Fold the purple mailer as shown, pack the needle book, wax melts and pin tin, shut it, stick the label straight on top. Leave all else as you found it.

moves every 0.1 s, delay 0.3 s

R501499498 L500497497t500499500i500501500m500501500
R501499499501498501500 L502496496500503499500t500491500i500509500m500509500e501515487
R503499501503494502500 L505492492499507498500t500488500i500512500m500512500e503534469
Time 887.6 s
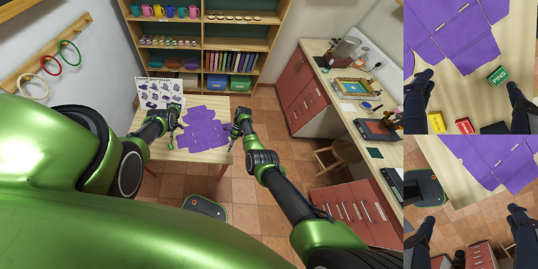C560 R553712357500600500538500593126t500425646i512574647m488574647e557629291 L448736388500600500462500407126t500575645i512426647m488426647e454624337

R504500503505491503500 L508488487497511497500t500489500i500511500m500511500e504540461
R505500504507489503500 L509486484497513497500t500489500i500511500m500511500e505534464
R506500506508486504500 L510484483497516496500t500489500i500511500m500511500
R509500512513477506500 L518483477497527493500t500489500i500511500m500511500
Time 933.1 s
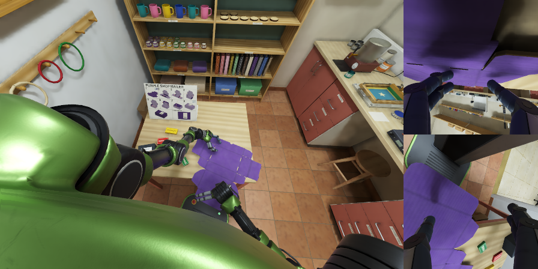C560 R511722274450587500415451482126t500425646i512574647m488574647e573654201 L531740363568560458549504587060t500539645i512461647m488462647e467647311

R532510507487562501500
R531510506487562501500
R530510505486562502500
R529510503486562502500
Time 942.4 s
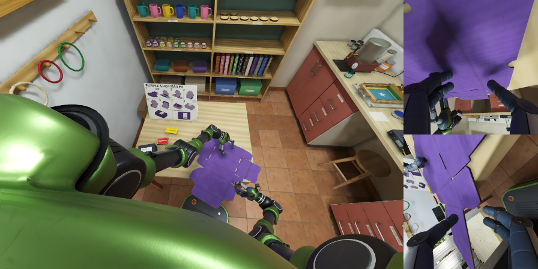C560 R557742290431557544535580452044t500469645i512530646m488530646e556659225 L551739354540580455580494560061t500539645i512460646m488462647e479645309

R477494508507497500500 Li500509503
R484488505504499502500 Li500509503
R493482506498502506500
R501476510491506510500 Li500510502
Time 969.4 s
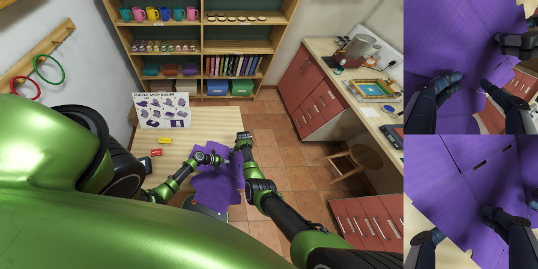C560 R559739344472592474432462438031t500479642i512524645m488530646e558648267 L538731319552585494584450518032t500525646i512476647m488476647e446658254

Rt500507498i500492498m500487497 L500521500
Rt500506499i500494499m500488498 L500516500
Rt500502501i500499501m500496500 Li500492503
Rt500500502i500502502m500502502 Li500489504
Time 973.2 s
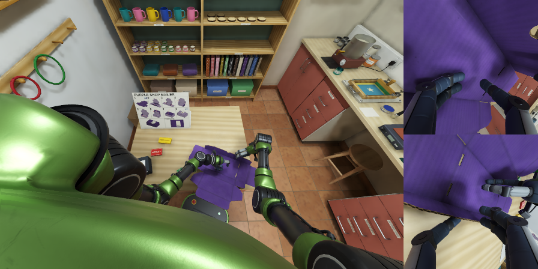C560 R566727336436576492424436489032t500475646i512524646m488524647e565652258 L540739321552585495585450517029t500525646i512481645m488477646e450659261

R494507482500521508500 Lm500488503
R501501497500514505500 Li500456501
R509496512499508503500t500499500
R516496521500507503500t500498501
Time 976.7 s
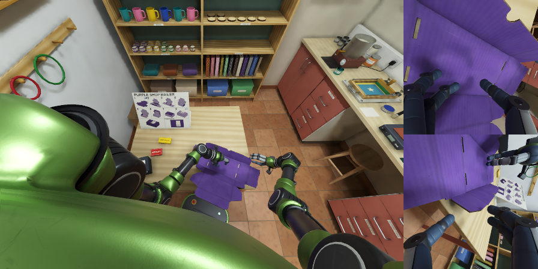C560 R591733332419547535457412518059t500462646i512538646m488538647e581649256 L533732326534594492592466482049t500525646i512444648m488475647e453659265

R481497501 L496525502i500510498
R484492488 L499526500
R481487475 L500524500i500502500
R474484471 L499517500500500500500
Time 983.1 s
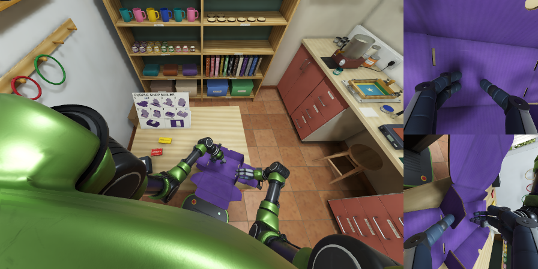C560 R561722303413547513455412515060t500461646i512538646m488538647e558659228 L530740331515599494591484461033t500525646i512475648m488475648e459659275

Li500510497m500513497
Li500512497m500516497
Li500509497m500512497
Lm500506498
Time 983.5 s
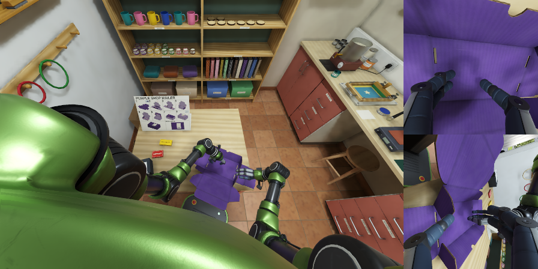C560 R561723302413547513455412516060t500461646i512538646m488538647e558659226 L529743330516599493590483461045t500525646i512465650m488461650e460659274

Lm500503499
hold
hold
R500501501496508499500t500505499i500495500m500495500 L498499501503508498500t500505500i500495500m500495500
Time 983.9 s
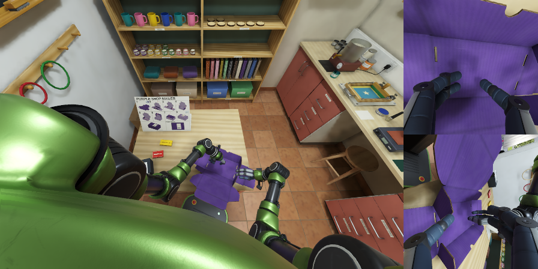C560 R561723302413547513455412515060t500461646i512538646m488538647e558659227 L529743330516598493590483461033t500525646i512476647m488475647e460658275

R502502504491516498500t500512499i500488500m500488500 L496498504507516495500t500514500i500487500m500487500
R505503507484527497500t500512500i500488500m500488500 L494496508512527492500i500487500m500487500
R506503510480535496500t500504500i500497500m500497500 L493496511516535490500
R507504510477541497500t500513497i500490498m500490498 L492495512518541489500
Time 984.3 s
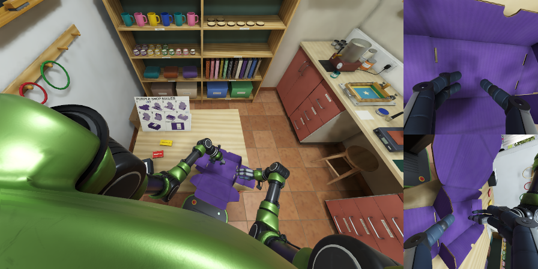C560 R561723303414548517455413522051t500466645i512534647m488534647e557659226 L528743331517598495587482454041t500530646i512471647m488471647e460658275

R507504510476544498500t500503499i500498499m500497499 L490495513519543488500
R506505509476545499500t500512497i500490498m500489498 L489495512520544487500
R506505509477545500500t500496502i500501501m500501501 L489495513520544487500
R505505508477545502500 L488495512520544486500
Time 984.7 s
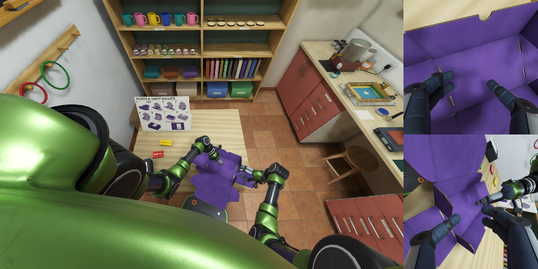C560 R564724307427558538470424557029t500478644i512524645m488524646e556659224 L526742335529596504559485420059t500539646i512463646m488463647e460658277

R504504507478546503500 L487495512520544486500
R503504506478546504500 L487495513521544486500
R502504504478546504500t500499500 L486495513521543486500
R501503503477546505500m500501500 L485496513521543486500
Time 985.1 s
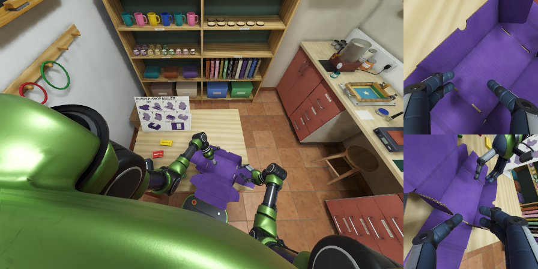C560 R566726310447568551501440580031t500475645i512524646m488523646e555659222 L523740339544590507519498402059t500539646i512462646m488463646e461657280

R500502503477545506500 L484496514521543486500
R499502503477545507500 L484497515522543486500
R499501503477545507500 L483498515522543486500
R498501502477545506500 L483499517523543486500
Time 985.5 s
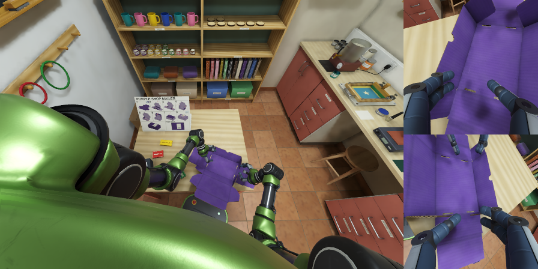C560 R567728312472579554545461580034t500474646i512525646m488525647e554659220 L519739343560580502473522406059t500539646i512462646m488463646e461656284

R497500502476545506500 L483501518524542486500
R496500501476545506500 L483502520525541486500
R495499502477545506500 L483504521526541486500
R495499502477546506500 L484505522527540486500
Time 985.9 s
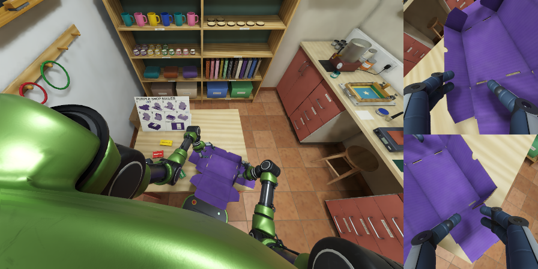C560 R567728313490590542582484555034t500474646i512525646m488525647e554659221 L514738348570570490441550436059t500539646i512462646m488463646e461655290

R494498503478546505500 L486507523529539486500
R494499504478545504500 L488509524531537486500
R494502504480542503500 L490510525531534486500
R497515503485533503500 L492509523528529488500
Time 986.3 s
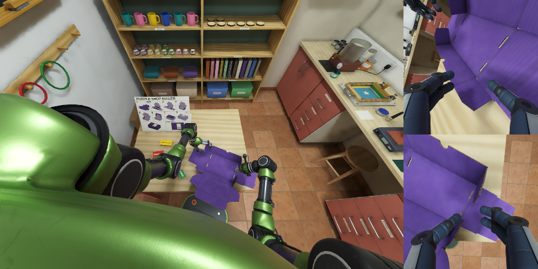C560 R567729313500598519599498510034t500474646i512525646m488525647e556659224 L509739355574563476433572484059t500539646i512462646m488463646e461653296

R499530500490523502500 L495508518524523491500
R502544499 L500506511518516494500
R503551498498506500500 L507504502512510496500
R503547497 L518502491
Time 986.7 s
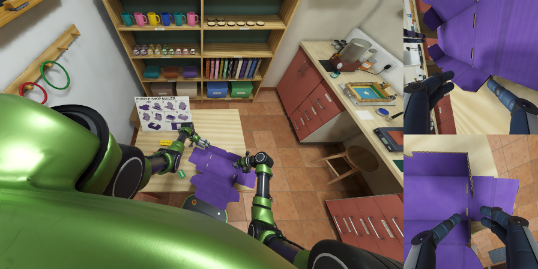C560 R565733314500600496594499465034t500474646i512525646m488525647e558658229 L506743364573561468449579535059t500539646i512462646m488463646e461651302

R502538497 L526499481
R502530497 L519492470
R501524498 L508484462
R501516498 L502481458
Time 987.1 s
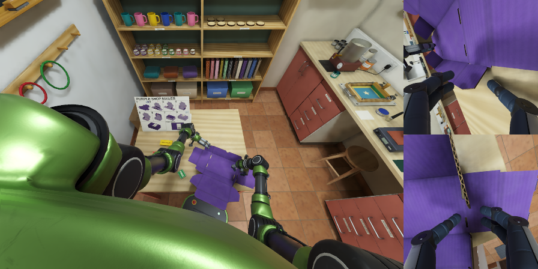C560 R566746314499600494592498460034t500474646i512525646m488525647e559658233 L509744363572562468456576547059t500539646i512462646m488463646e461651301

L505481460
Ri500500501 L515485465
Rt500501501m500498500 L526488472
Rt500505499i500496500m500495499 L535494479
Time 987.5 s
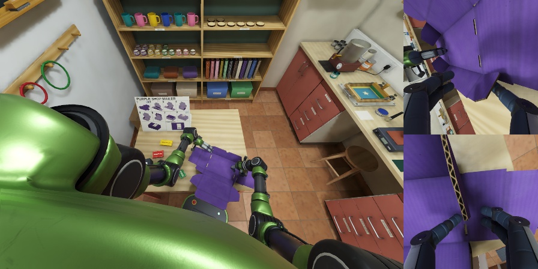C560 R567751315499600496592499460033t500475644i512525646m488525646e561658237 L514739352572562469455576548060t500540646i512462646m488463646e460657286

Rt500509498i500493499m500491498 L540499486
Rt500510498i500492499m500491498 L540505495t500498500
Rt500511498i500491499m500493498 L537509503
Rt500508499m500497499 L527510507
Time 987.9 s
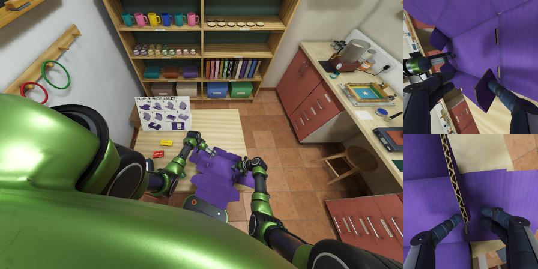C560 R567751315499600496592499460033t500475644i512525645m488524646e561658237 L521736344572562469455576548061t500540646i512462646m488463646e459658279

Rt500503500i500494500m500501500
Rt500498501i500497501m500504501 L499501502
Rt500497502i500498502m500503501 L486495499
Rt500496503i500499503m500503502 L471492498t500500499
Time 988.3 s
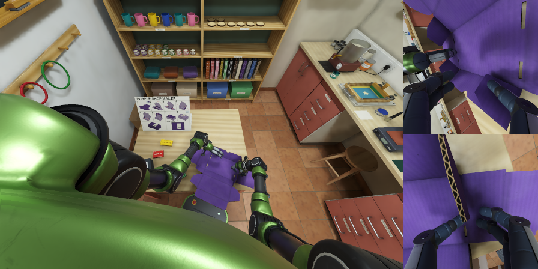C560 R567752315500600496591498460019t500483642i512523644m488516644e560658237 L532739345572562468456576547059t500539646i512462646m488463646e463657283

Rt500495503i500500503m500504502 L462491500
Ri500501503 L455492502499501500500
R499511497t500494502 L452494502496503500500t500501500
Ri500502502m500504501 L446498498491508501500
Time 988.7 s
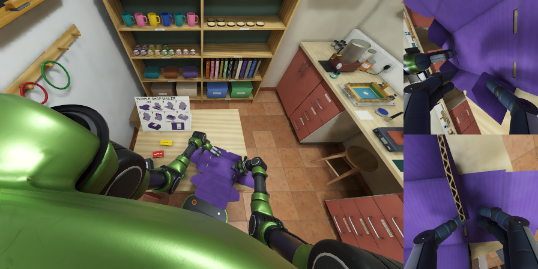C560 R567752315500600496591498460020t500482642i512522644m488517645e560658237 L527737345572562468456576548058t500538645i512462646m488463646e462657282

L442501493486512502500t500501501
Rt500494503m500505502 L441504484484514502500
L444508474483515502500
L451512460485514502500
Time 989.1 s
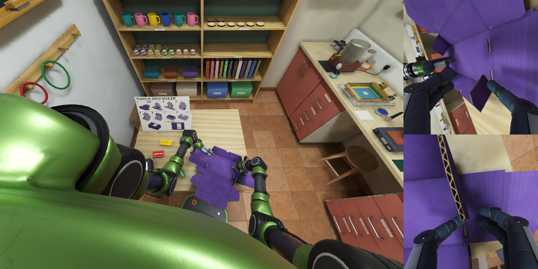C560 R567752315500600496591498460020t500482642i512522644m488517645e560658237 L510736344570560462458578545059t500539645i512462646m488463646e458658280

Rt500493503 L460515450486512502500
L468516448489510502500
L476514453491508502500
L487510464494506502500
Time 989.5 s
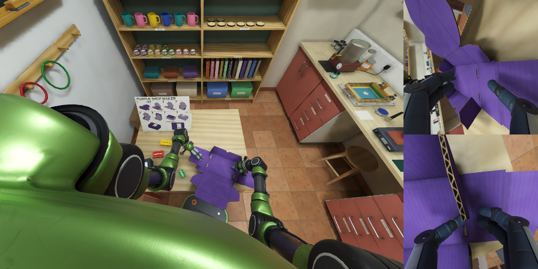C560 R567751315500600495591498460020t500483642i512522644m488518645e560658237 L491739332561552440463585536060t500539646i512462646m488463646e456657282

L498507476496504501500
L512504484
L522502490
L526499496
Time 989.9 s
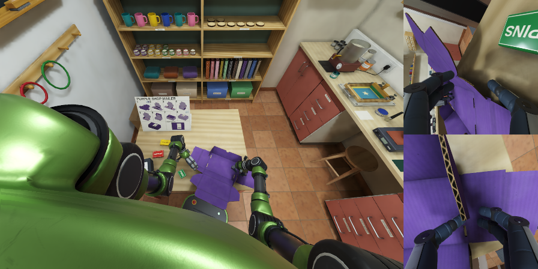C560 R567751315500600496591498460020t500483643i512522644m488518645e560658237 L485742320556548432464587532060t500539646i512462646m488463646e455658278

L525497503
L523493513
L522488521
L524482523
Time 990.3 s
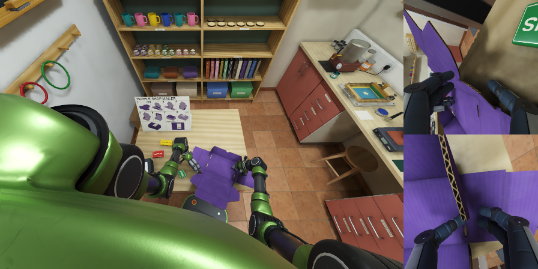C560 R567751315500600496591498460020t500483643i512522644m488518645e560658237 L492743317555547431464588532060t500539646i512462646m488463646e456658277

L527479519
L532480511
L536483501
L539490491
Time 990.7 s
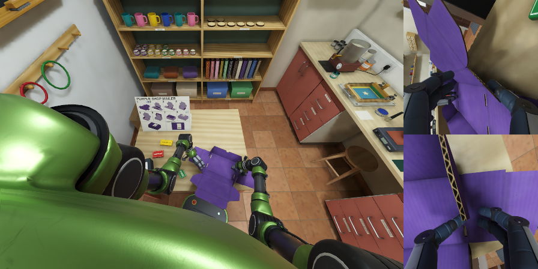C560 R567751315500600495591498460020t500483643i512522644m488518645e560658237 L499738323555547431464588532060t500540646i512462646m488463646e458657282

L538497483t500498499
L534507477
L527513475
L517512480
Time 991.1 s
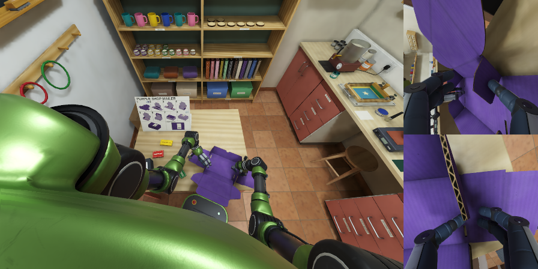C560 R567751315500600495591498460020t500483643i512522644m488518645e560658237 L510734323555548431464588532061t500541646i512462646m488463646e459657282

hold
hold
Lt500500501
hold
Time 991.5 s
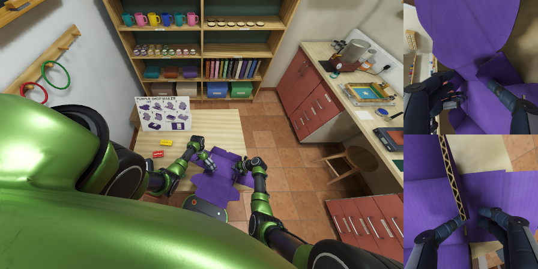C560 R567751315500600496591498460020t500483643i512522644m488518645e560658237 L518737316555548431464588532059t500538645i512462646m488463646e460658279

hold
hold
L501501501
L501501502
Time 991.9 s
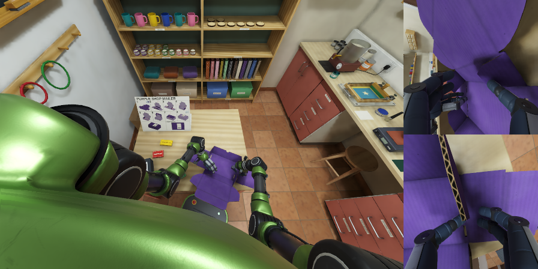C560 R567751315500600496591498460020t500483643i512522644m488518645e560658237 L518737315555547431464588532059t500538645i512462646m488463646e460658279

Lt500501500
L501501502
hold
hold
Lt500501500
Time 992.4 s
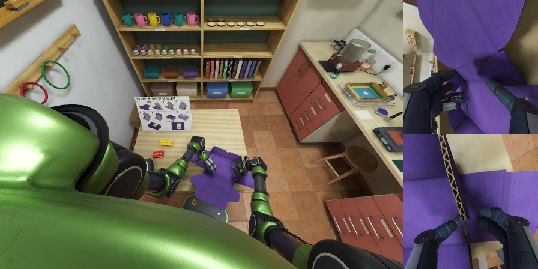C560 R567751315500600496591498460020t500483643i512522644m488518645e560658237 L518738316555547431464588532059t500538646i512462646m488463646e460658279

hold
Lt500502500
L501502498
L500504496
L497501501
L493496508
L485491518
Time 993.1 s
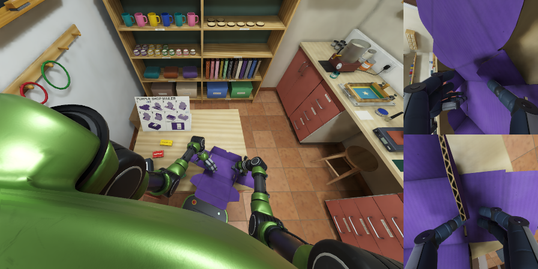C560 R567751315500600496591498460020t500483643i512522644m488518645e560658237 L518738316555547431464588532060t500539646i512462646m488463646e460658279

L477488524
L471488526
L469489525
L476492518t500499500
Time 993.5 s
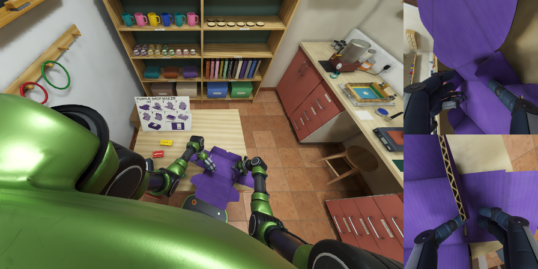C560 R567751315500600496591498460020t500483643i512522644m488518645e560658237 L516737317555547431464588532060t500540646i512462646m488463646e460658280

hold
hold
hold
hold
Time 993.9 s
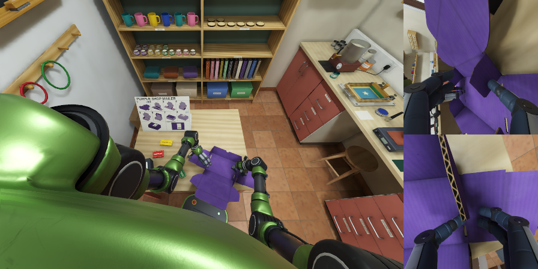C560 R567751315500600496591498460020t500483643i512522644m488518645e560658237 L507733325555547431464588532061t500540646i512462646m488463646e459657283

hold
L501501501499499501500t500501500i500499500m500499500
L500500503496490504500t500509500i500490500m500490500
L499499505493479509500t500517500i500482500m500482500
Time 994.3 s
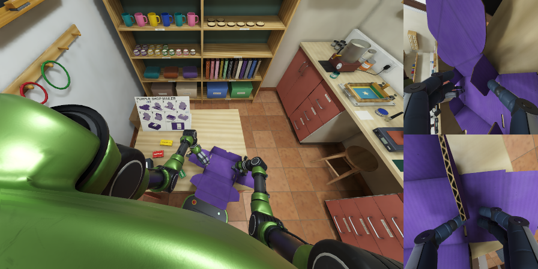C560 R567751315500600496591498460020t500483643i512522644m488518645e560658237 L505733326555547431464588532060t500539646i512462646m488463646e459657283

L497499508488465514500t500524500i500476500m500475500
L496498511485454518500t500526500i500473500m500473500
L495498514481447520500t500520499i500484500m500484500
L495499516479444520500i500488499m500489499
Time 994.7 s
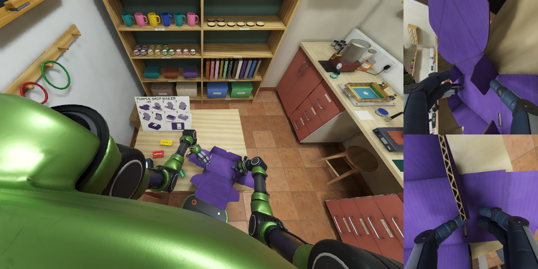C560 R567751315500600495591498460020t500483643i512522644m488518645e560658237 L505733327559547435458587525076t500547646i512454647m488454647e459657283

L495499518477443518500
L494500519475442517500
L493499519473442515500
L492499519472443513500
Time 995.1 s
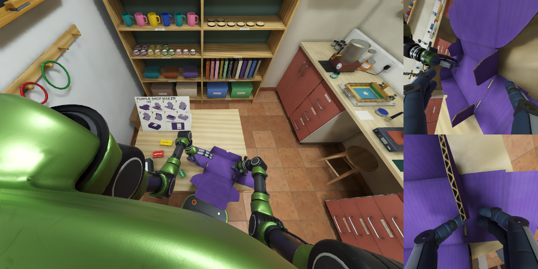C560 R567751315500600496591498460020t500483643i512522644m488518645e560658237 L504732332579553468439575474126t500574645i512428647m488428647e456658276

L492499519470444511500
L492500518468444508500
L492500517465445506500
L491501514463446504500
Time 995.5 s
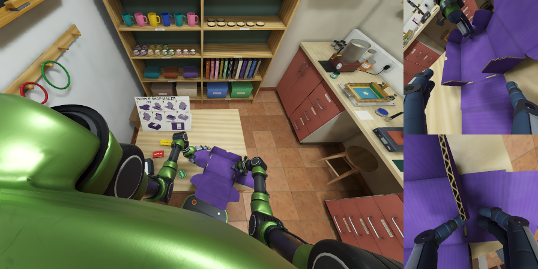C560 R567751315500600496591498460020t500483643i512522644m488518645e560658237 L503732338580560499458554427126t500575645i512426646m488426646e455659272

L492501512461448502500
L493502509460449500500
L495503507458450498500
L495503505457451496500
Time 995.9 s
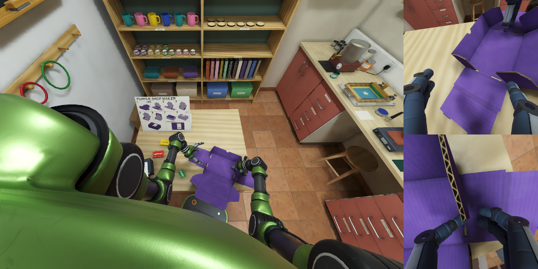C560 R567751315500600496591498460020t500483643i512522644m488518645e560658237 L499732345566572522517514403126t500575645i512426646m488426646e454659270

L496504502455452495500
L497504500454454495500
L499506498453455495500
L500507497452456495500
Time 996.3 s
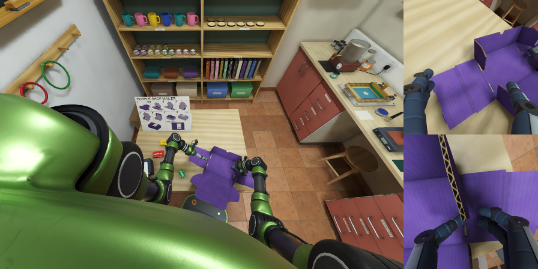C560 R567751315500600496591498460020t500483643i512522644m488518645e560658237 L497733347555580521561478424126t500575645i512426646m488426646e454659269

L501508495451457496500
L502510493451458496500
L503512491450459497500
L504513490449459498500
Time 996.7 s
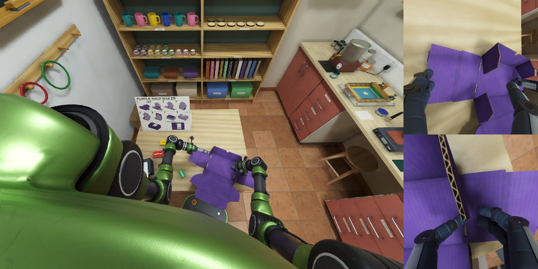C560 R567751315500600496591498460020t500483643i512522644m488518645e560658237 L496735347553585505584449483126t500575645i512426646m488426646e454659269

L506514489449460499500
L508515489450462500500
L508514490456467500500
L507511492465474500500
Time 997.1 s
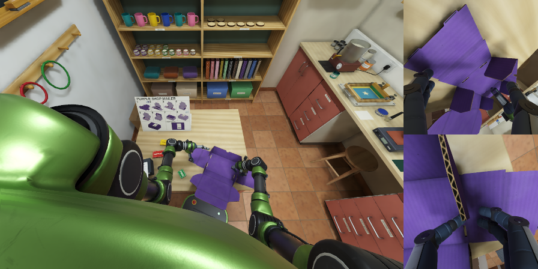C560 R567751315500600496591498460020t500483643i512522644m488518645e560658237 L497739343559578482572459557126t500575645i512426646m488426646e454659269

L505507495478483500500
hold
hold
hold
